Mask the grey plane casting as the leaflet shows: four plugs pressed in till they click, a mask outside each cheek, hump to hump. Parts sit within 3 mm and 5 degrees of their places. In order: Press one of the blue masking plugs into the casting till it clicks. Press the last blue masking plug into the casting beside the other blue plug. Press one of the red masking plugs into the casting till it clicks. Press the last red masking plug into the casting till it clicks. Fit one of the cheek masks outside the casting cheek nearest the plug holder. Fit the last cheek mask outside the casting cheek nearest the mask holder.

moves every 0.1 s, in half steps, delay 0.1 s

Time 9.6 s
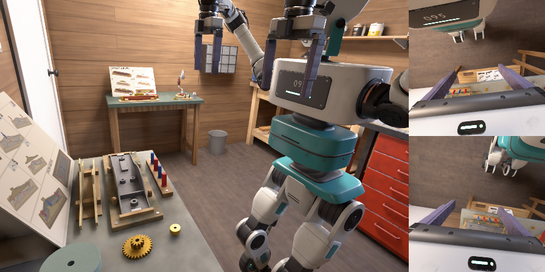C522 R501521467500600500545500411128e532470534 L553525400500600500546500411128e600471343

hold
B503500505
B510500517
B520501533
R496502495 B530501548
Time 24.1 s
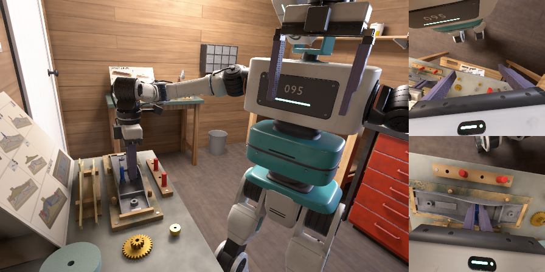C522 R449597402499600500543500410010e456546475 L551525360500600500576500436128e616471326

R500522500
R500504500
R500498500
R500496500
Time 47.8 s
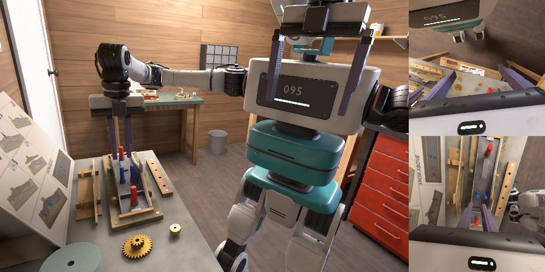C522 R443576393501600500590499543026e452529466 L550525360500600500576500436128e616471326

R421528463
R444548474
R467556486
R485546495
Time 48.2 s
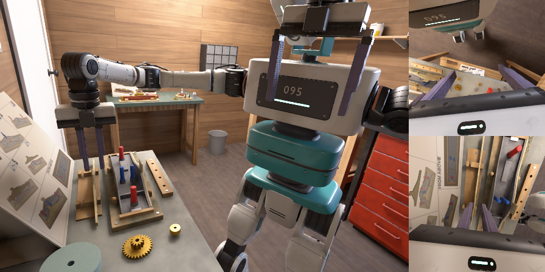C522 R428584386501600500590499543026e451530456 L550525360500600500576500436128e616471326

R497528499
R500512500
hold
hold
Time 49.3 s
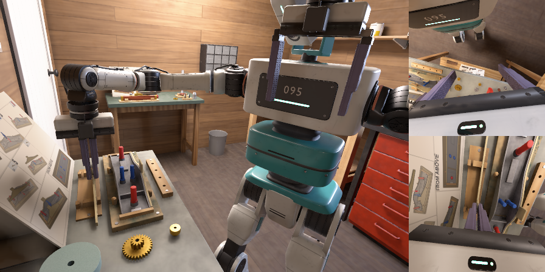C522 R427589386500600500590500543004e452532456 L550525360500600500576500436128e616471326

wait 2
R500492500
R500476500
R502460499
R504448501
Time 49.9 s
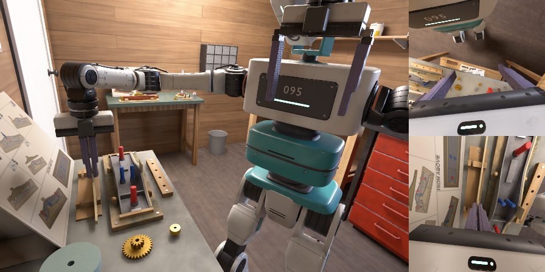C522 R427587386500600500590500543004e452531456 L550525360500600500576500436128e616471326

R510450505
R521464510
R531482516
R544494522
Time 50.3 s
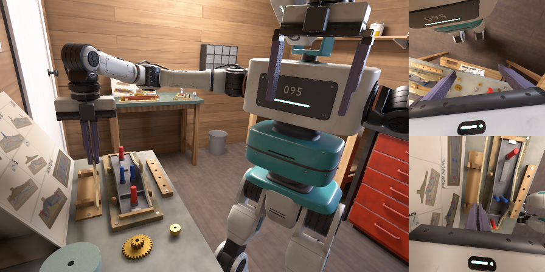C522 R430577387500600499590500543004e451528457 L550525360500600500576500436128e616471326

R544506522
R531516516
R515516507
hold
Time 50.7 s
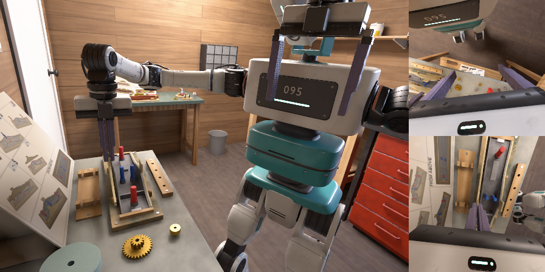C522 R438578391499600499590501543004e452530463 L550525360500600500576500436128e616471326

hold
R500500500
hold
R501506502
R504514505503500501500
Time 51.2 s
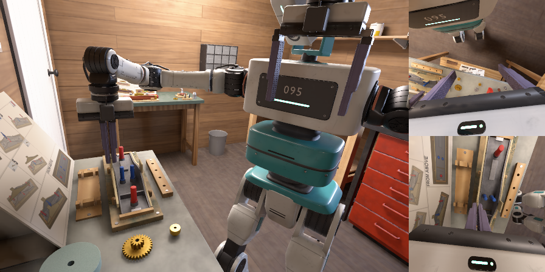C522 R439579391500600500590500543004e452530463 L550525360500600500576500436128e616471326

R504522505
R503526501503500503500e500500500
R503522497
R504512492503500501500
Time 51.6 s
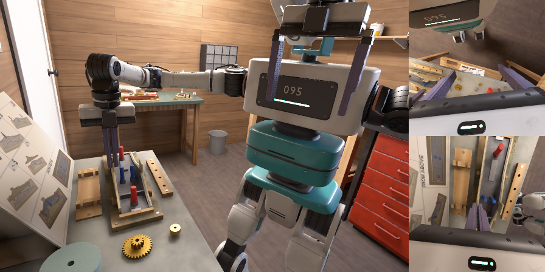C522 R439583392499600502590500543004e452531464 L550525360500600500576500436128e616471326

R502508495502500499500
R500508500497500499500
R499510504495500498500
R499508504495500498500
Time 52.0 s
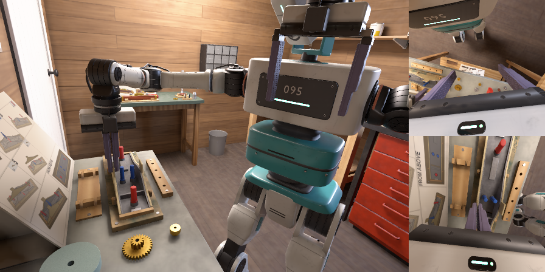C522 R440586391499600502590500543004e452531463 L550525360500600500576500436128e616471326

R499506503
hold
hold
hold
R500502500500500500524
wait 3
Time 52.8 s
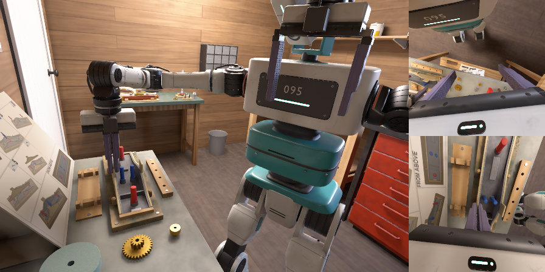C522 R440587391500600499590501543004e452532465 L550525360500600500576500436128e616471326

hold
hold
R500490500
R500474500
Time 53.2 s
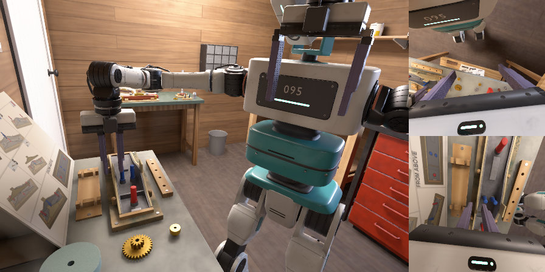C522 R440587391500600499590500543028e452532465 L550525360500600500576500436128e616471326

R505456502
R513444506
R526432512
R542420521e502464510 Le498500501
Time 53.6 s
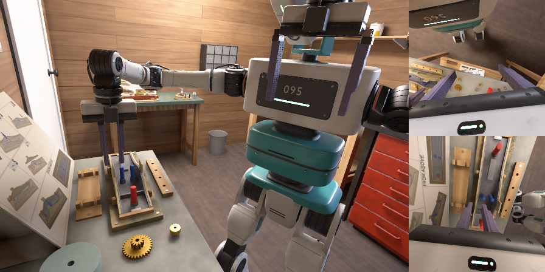C522 R441579392500600499590501543028e452529465 L550525360500600500576500436128e616471326

R549416525e504444516
R552420526e506438517
R544436522e507452512
R531458514e505468509
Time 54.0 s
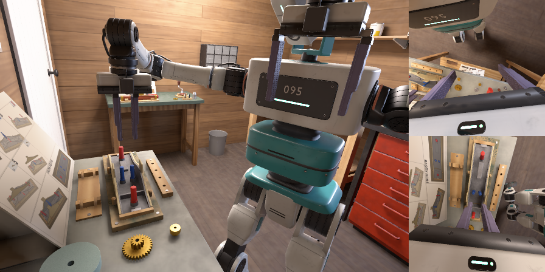C522 R451561397499600499590501543028e452519468 L550525360500600500576500436128e616471326

R518478508e503482503
R508490504e501492497
Re500500500
hold
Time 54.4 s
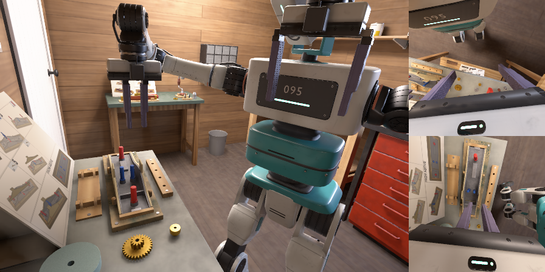C522 R455555399499600499590501543028e453514470 L550525360500600500576500436128e616471326

hold
hold
hold
hold
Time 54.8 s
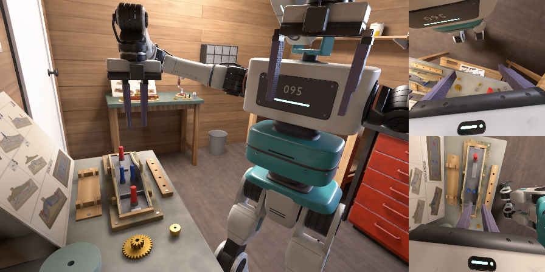C522 R455555399500600499590501543028e453515470 L550525360500600500576500436128e616471326

hold
hold
hold
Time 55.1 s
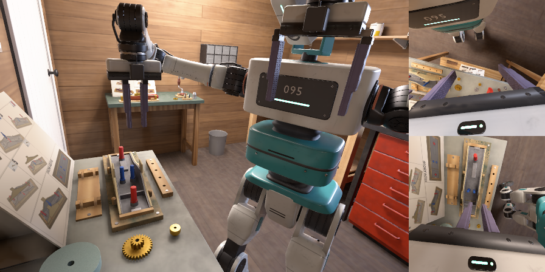C522 R455555399500600499590500543028e453515470 L550525360500600500576500436128e616471326

hold
hold
hold
hold
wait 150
done
